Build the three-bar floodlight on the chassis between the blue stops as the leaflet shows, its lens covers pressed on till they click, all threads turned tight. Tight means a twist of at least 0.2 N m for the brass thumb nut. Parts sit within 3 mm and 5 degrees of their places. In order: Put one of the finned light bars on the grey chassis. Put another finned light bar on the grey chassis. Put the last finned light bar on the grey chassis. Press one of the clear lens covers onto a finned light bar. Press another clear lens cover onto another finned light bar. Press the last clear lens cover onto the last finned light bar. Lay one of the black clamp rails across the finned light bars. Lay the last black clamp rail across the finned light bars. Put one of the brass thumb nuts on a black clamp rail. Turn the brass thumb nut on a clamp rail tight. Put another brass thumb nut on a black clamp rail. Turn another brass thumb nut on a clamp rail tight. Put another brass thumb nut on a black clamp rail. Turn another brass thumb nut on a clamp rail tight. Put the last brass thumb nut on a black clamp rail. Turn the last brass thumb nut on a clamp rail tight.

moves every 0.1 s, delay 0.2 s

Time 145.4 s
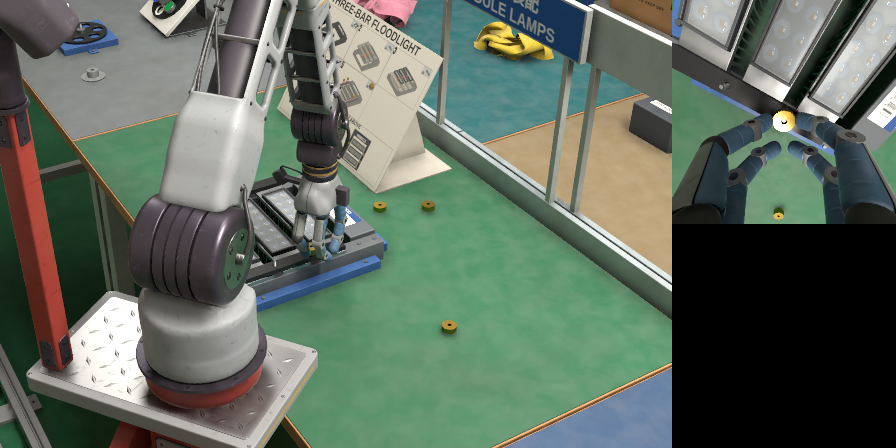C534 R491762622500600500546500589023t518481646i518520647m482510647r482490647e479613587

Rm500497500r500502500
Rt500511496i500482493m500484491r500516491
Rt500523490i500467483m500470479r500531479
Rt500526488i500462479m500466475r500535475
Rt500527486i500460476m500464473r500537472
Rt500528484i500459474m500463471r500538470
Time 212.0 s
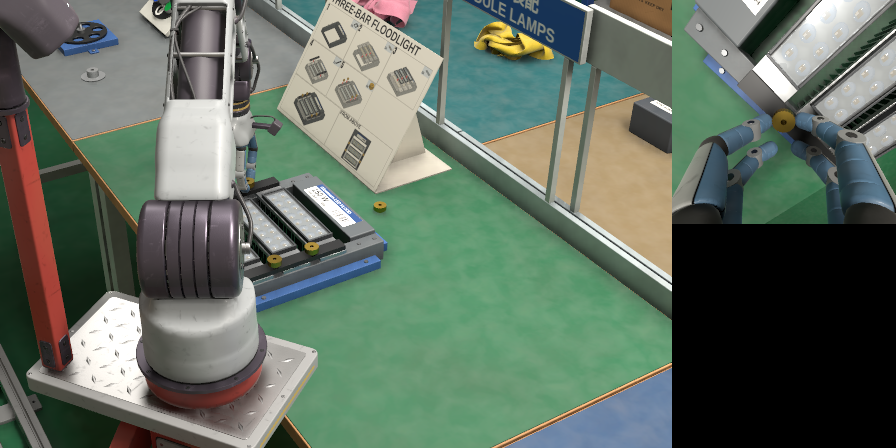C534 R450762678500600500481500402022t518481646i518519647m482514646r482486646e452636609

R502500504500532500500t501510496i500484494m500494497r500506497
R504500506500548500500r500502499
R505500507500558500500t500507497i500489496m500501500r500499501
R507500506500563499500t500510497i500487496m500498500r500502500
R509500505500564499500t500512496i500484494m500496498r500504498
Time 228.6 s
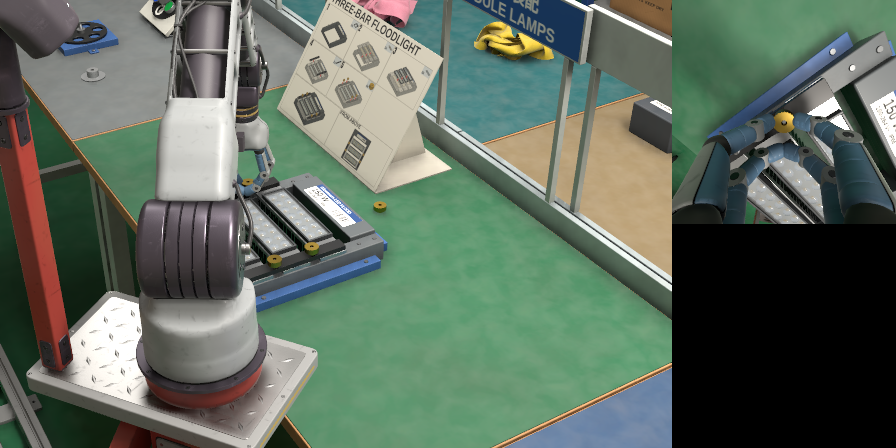C534 R454762674500600500599500488016t519485646i518516646m482504642r482494642e455633607

hold
Rt500527486i499460476m500473482r500527482
R499499497t500513495i499480492m500487493r500513493
R499498497t500499500i500499500m500499500r500501500
Ri500501500m500501500r500499500
R500498498
R500497499t500500499i500499499m500500499r500500499
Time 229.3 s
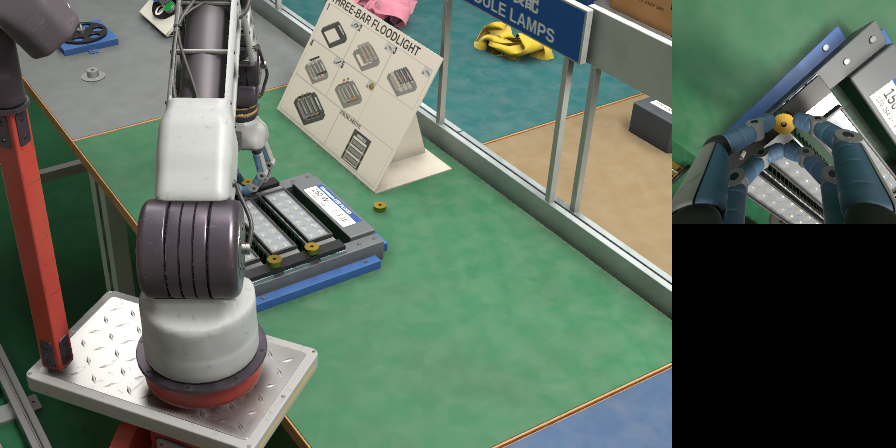C534 R454762673500600500598500483020t519483646i518518647m482505643r482493643e454632607

R500491499t500499499i500500499m500501499r500499499
R500486500500498500500t500495500i500504500m500507501r500493501
R501485501500488500500t499492501i500507500m500515503r500487503
R502488501499476500500t499494501i500505500m500515503r500486503
R503492502500461500500i500503500m500512503r500489503
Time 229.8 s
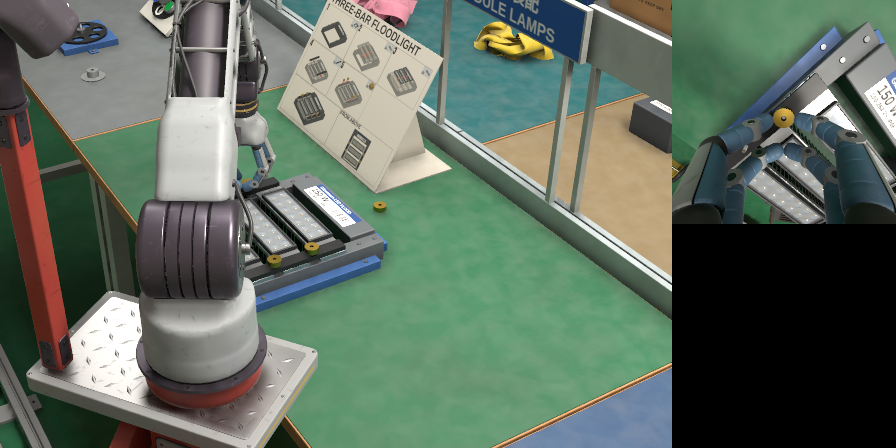C534 R454758673500600500599500485026t519479646i518521646m482510643r482489643e454630605

R504496502500451500500
R505499502500445500500m500504501
R505499503499444500500r500498500
R505500503499444501500
R506501503500447501500r500499500
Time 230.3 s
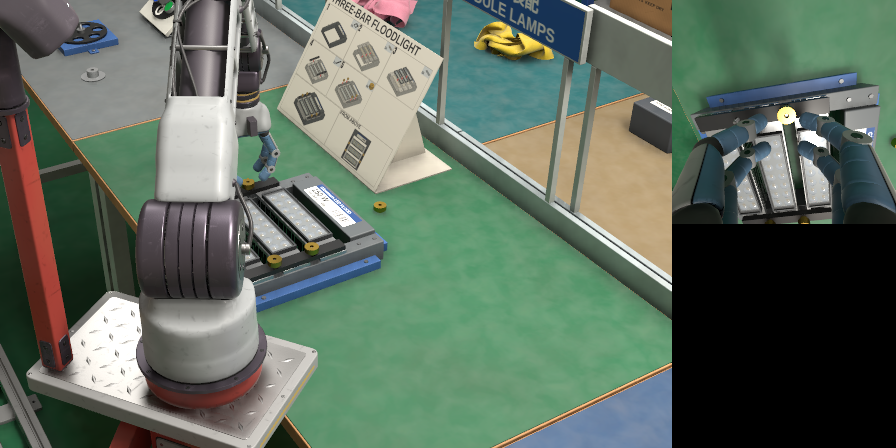C534 R456755674500600500582500557035t518474646i518525646m482524646r482476647e455629605

R507501503500459501500
R507500503500473500500
R504500503500487500500
hold
hold
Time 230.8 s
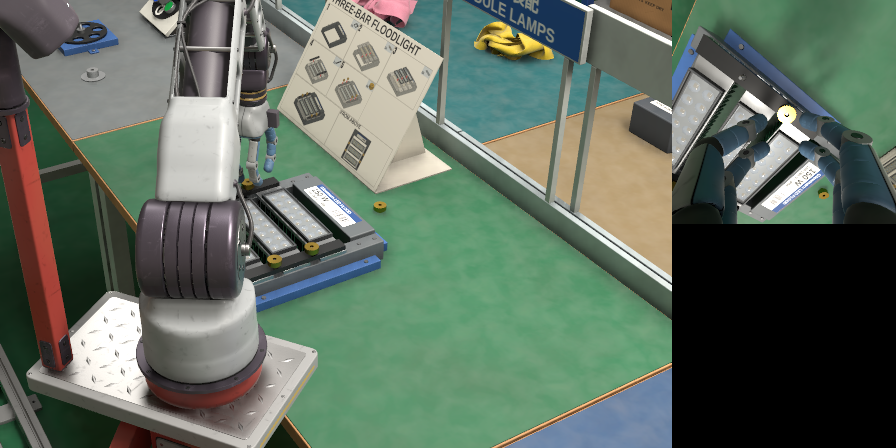C534 R459755675500600499526501597035t518474646i518525646m482525646r482475646e457630606

hold
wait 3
R500506501
R501512501500499499500
R501516501
R500514500
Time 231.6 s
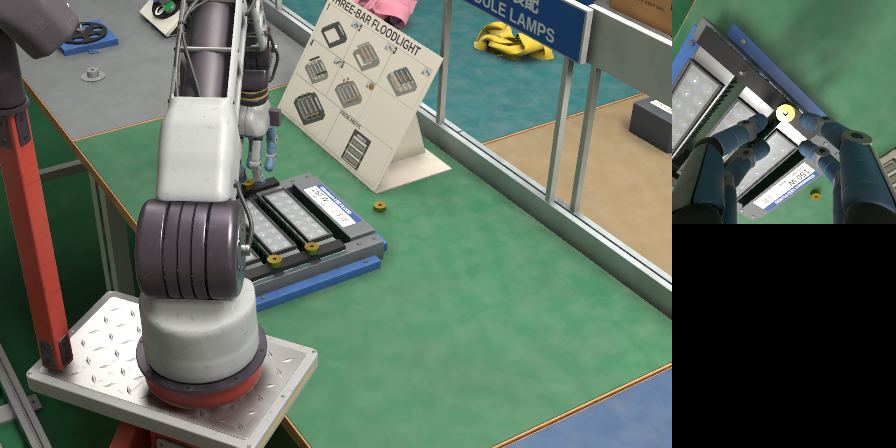C534 R459756676500600499525501597035t518474646i518525646m482525646r482475646e457632607

R500511501
R500507500
R500504500
hold
hold
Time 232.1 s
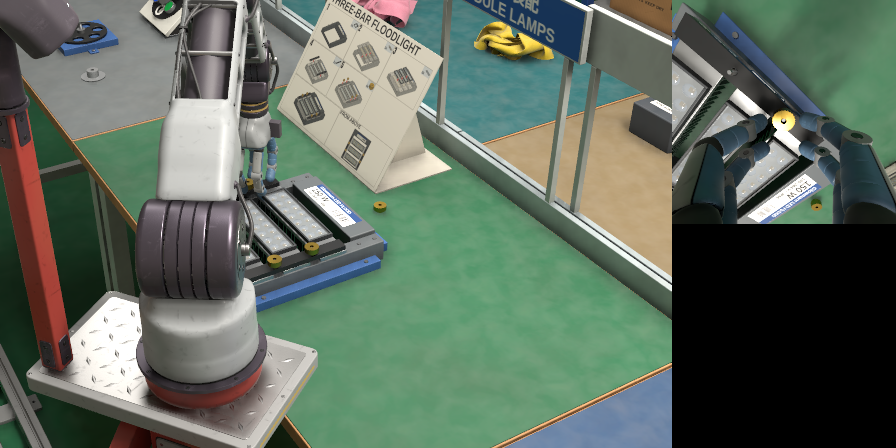C534 R459762676501600499524500597035t518474646i518525646m482525646r482475646e457635608

Rt500503500i500497500m500497500r500503500
Rt500505500i500495500m500496500r500505500
Rm500496500
Rt500505500i500495500m500496500r500505500
Rt500504500i500495500m500496500r500505500
Rt500504500i500495500m500496500r500505500
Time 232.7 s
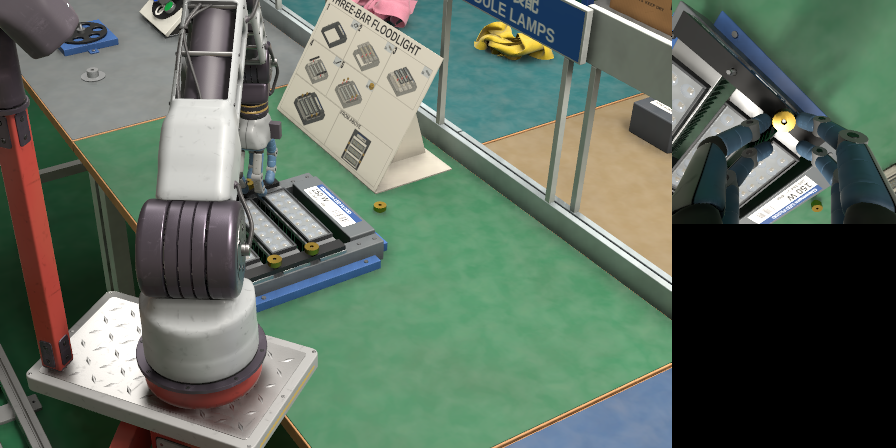C534 R459762676501600499524500597024t518480646i518520646m482521646r482480646e457635608

Rt501500500i500501500m500496500r500505500
Rt500499500i500501500m500496500r500505500
Rm500496500r500505500
Rm500496500r500505500
Rm500496500r500505500
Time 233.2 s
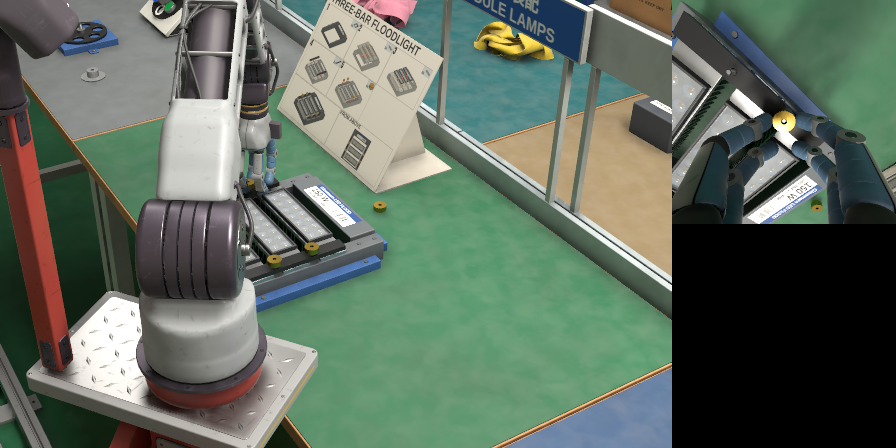C534 R459762676501600499524500597024t518481647i518520647m482515646r482487647e457635608

Rm500495500r500505500
Rm500495500r500505500
Rm500495500r500505500
Rm500495500
Rt500501500i500498500m500497500r500501500
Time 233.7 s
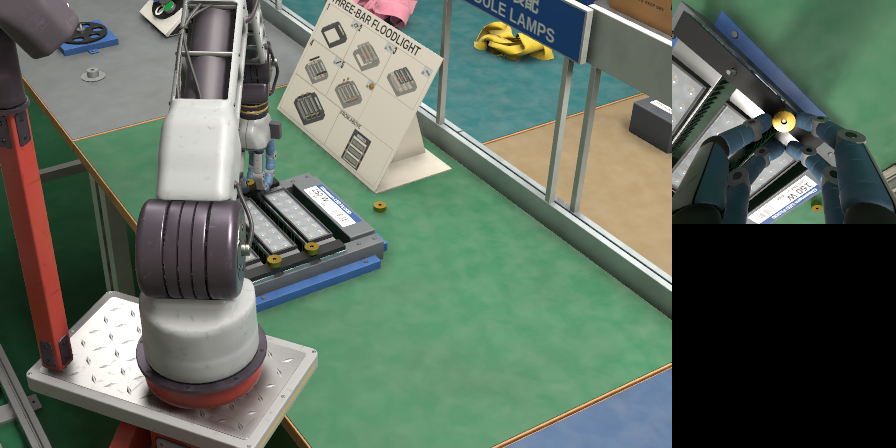C534 R459762676501600499524500597024t518481647i518520647m482508647r482494647e457635608

Rt500513496i500481493m500483492r500517491
Rt500525489i500465482m500468479r500533478
Rt500531482i500456471m500460467r500542466
Ri500457472m500461468r500540467
Rt500530482i500457472m500460469r500541467
Rt500530484
Rr500540468
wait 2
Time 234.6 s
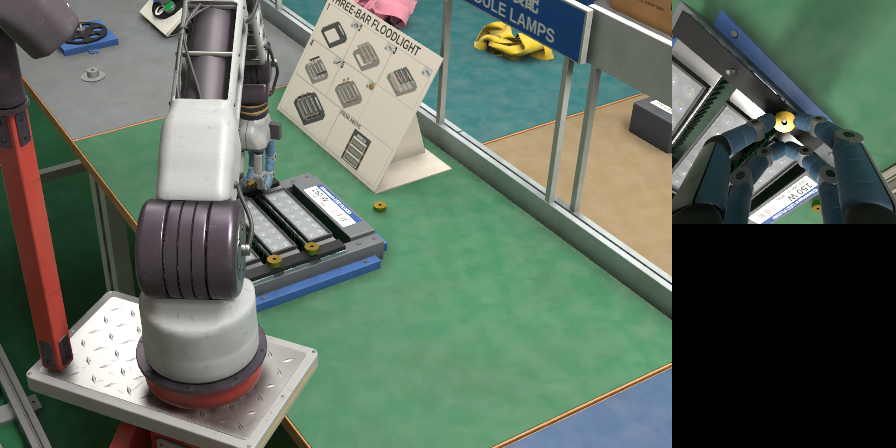C534 R459762676501600499524500597017t519484646i518517646m482505645r482496646e457635609

R499499499501508500500
R499499498501516500500
R499499497500521500500
R498499497500522501500
R498499497500522500500
R498499497500521500500
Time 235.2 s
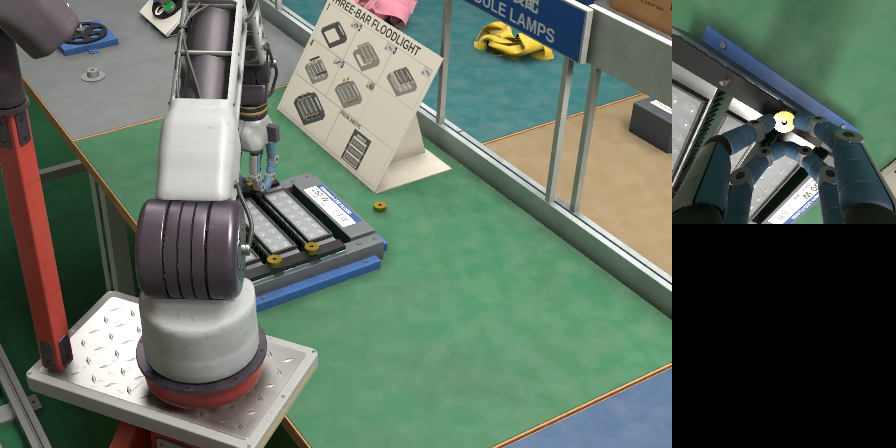C534 R459762675500600500548500588016t518485646i518517646m482505645r482496646e457634608

R499499498500514500500
hold
hold
hold
hold
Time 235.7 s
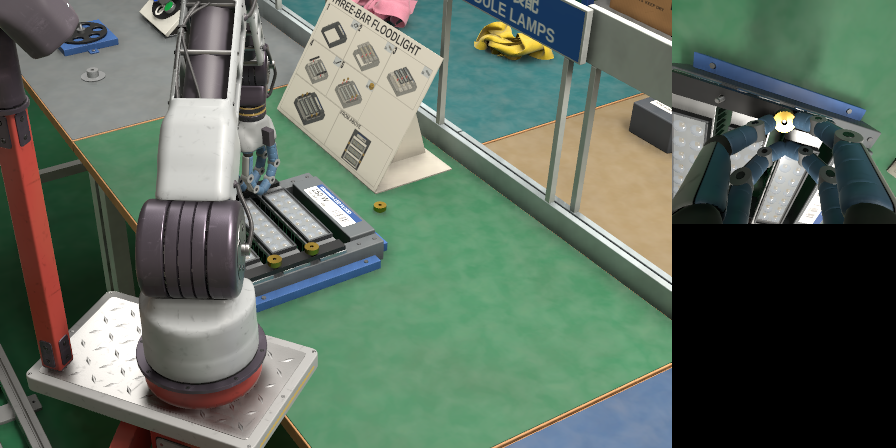C534 R458762674500600500563500577016t517485646i518517646m482505645r482496646e457633608

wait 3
R501498499t501516493i500476489m500478487r500523486
Rt500499500i500499500m500499500r500501500
R500497499i500501500m500501500r500499500
R500496500
R500490500t500500499m500500499r500500499
R502484500500499500500t500501499m500498499r500501499
R508483501500495500500t500497500i500502500m500502500r500498500
R517487503500489500500t501492501i500507500m500510500r500490500
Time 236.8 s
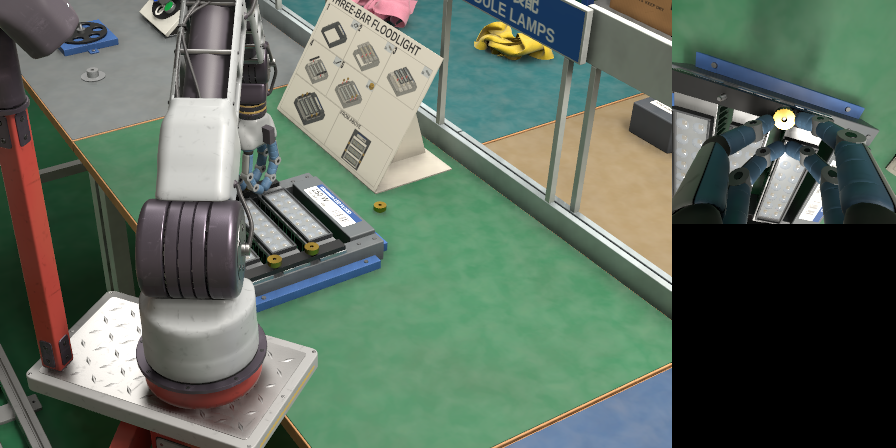C534 R459759674500600500564500577020t517483646i518519646m482508646r482494646e457631606

R528493505500477500500t501489501i500510500m500517500r500483500
R536497506500467500500i500507500r500483500
R538500507500461500500t501497500i500503500
R537500506500459501500
R534500505500458500500t500502500i500498500
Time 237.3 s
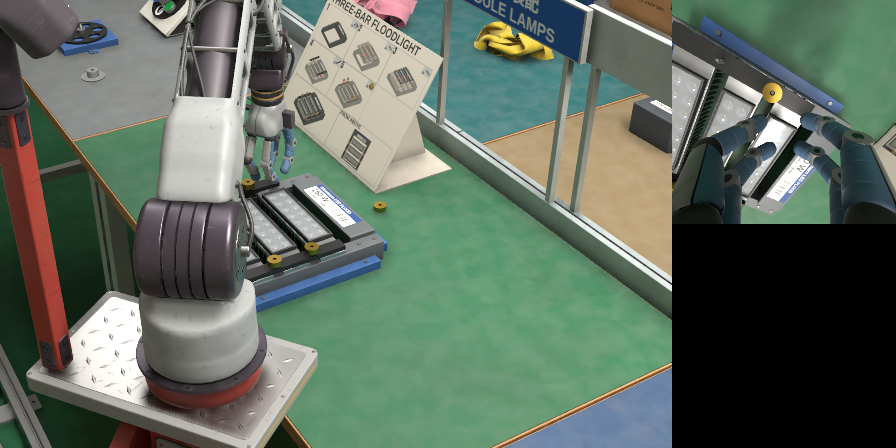C534 R471755676500600500533500594039t518472646i518527646m482523646r482478646e464631605

R533501505500458500500
R531500506500458500500
R532500506500458500500
R531500505500458500500
R532501505500458500500
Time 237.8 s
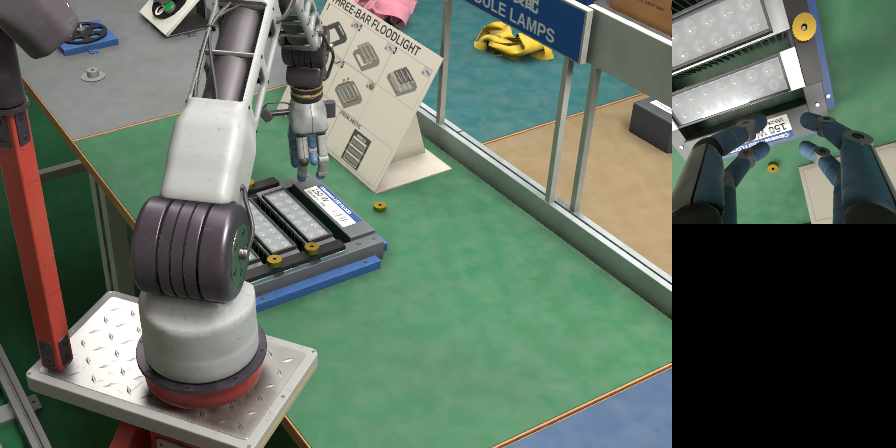C534 R487755679500600500462500593035t518474646i518526646m482525646r482474646e473635606

R533502505500458500500
R533504506500458500500
R535507506500458500500
R537510506500460500500
R538517505500466500500
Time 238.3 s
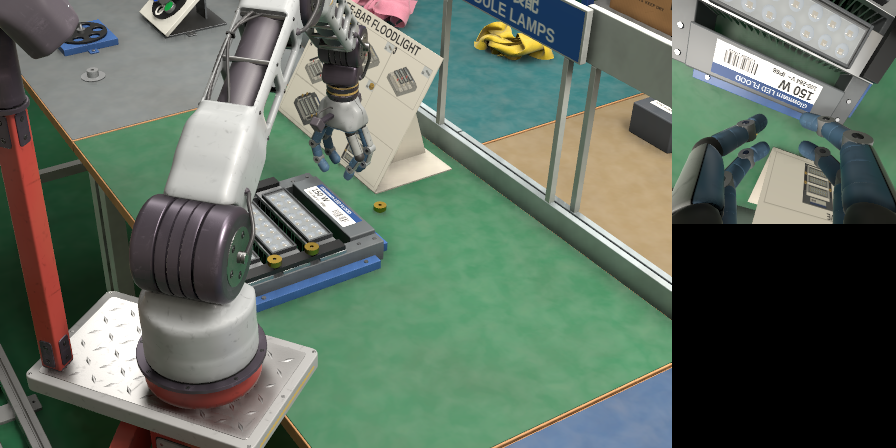C534 R504756682499600500410499544035t518474646i518526646m482525646r482474646e483641607

R534523505500473500500
R525528504500484499500
R516527503
R507522501
R503515501
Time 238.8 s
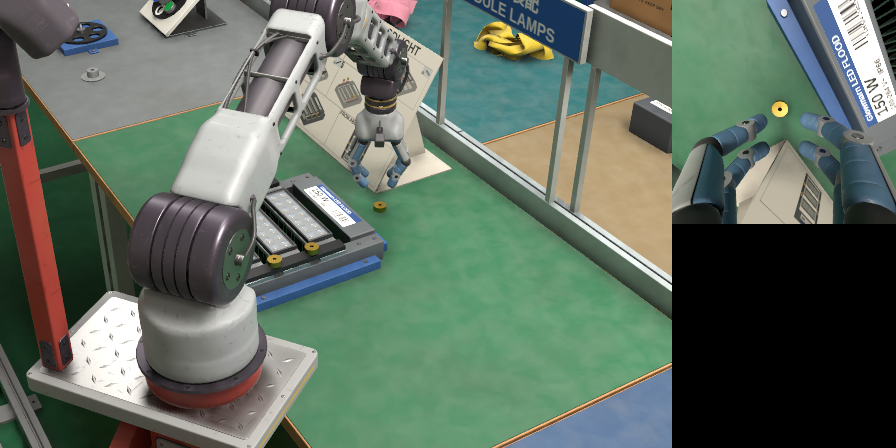C534 R520766684500600500400500499035t518474646i518526646m482525646r482474646e491654610

R500507500
hold
hold
R500500500
hold
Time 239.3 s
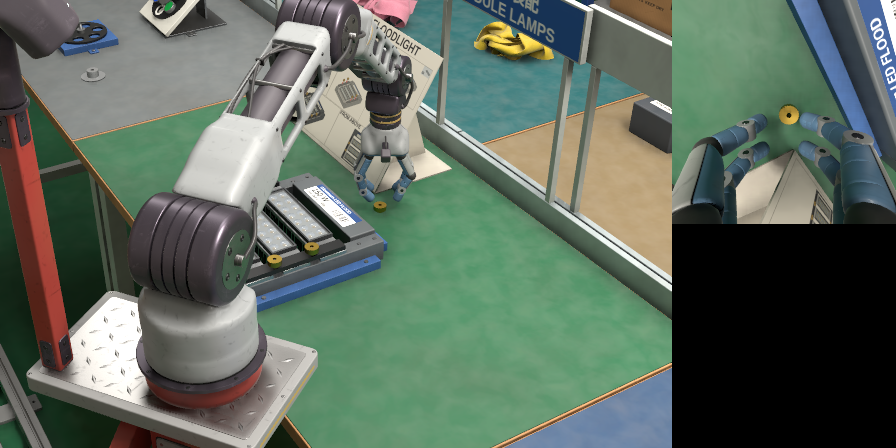C534 R521771684500600500400500499035t518474646i518526646m482525646r482474646e492657611

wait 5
R500501500
hold
hold
hold
R497504501
R494508501500500501500
R494512500
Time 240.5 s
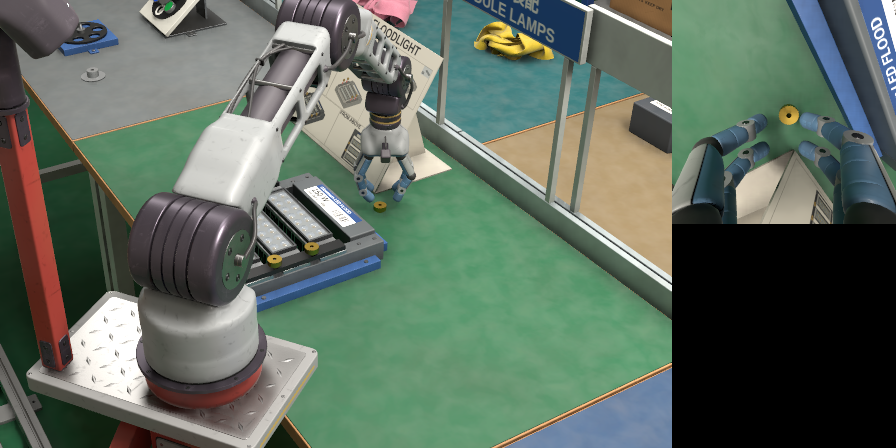C534 R521772684500600500400500499035t518474646i518526646m482525646r482474646e492657611

R498513500
R499512500
R500509500
R500504500
Rm500501501r500500501
